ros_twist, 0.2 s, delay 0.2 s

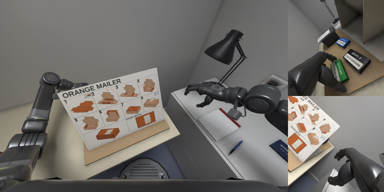R 380 -239 1054, 26 22 -94, 72 60 34, 64, tips 15 7 124, 23 86 125, 6 87 126, -10 41 66, -21 39 60. L 494 356 917, 3 -10 -99, -39 91 -11, 93, tips 15 8 124, 23 -100 126, 7 -101 125, -10 -41 66, -21 -39 59. Base. Camera 71 0 1445, 64 0 -77, 0 -100 0

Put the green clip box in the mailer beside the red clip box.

right_twist: {linear: {x: 0.000, y: 0.000, z: 0.000}, angular: {x: 0.00, y: 0.00, z: 0.00}}
right_gripper: {position: 0.065}
right_thumb: {thumb_x: 0.000, thumb_y: 0.000, thumb_z: 0.000}
right_index: {index_x: 0.000, index_y: 0.000, index_z: 0.000}
right_middle: {middle_x: 0.000, middle_y: 0.000, middle_z: 0.000}
right_ring: {ring_x: 0.000, ring_y: 0.000, ring_z: 0.000}
right_little: {little_x: 0.000, little_y: 0.000, little_z: 0.000}
left_twist: {linear: {x: 0.000, y: 0.000, z: 0.000}, angular: {x: 0.00, y: 0.00, z: 0.00}}
left_gripper: {position: 0.087}
left_thumb: {thumb_x: -0.001, thumb_y: -0.023, thumb_z: -0.001}
left_index: {index_x: 0.000, index_y: 0.010, index_z: -0.004}
left_middle: {middle_x: 0.000, middle_y: 0.026, middle_z: 0.000}
left_ring: {ring_x: 0.000, ring_y: 0.000, ring_z: 0.000}
left_little: {little_x: 0.000, little_y: 0.000, little_z: 0.000}
cmd_vel: {linear: {x: 0.000, y: 0.000}, angular: {z: 0.00}}
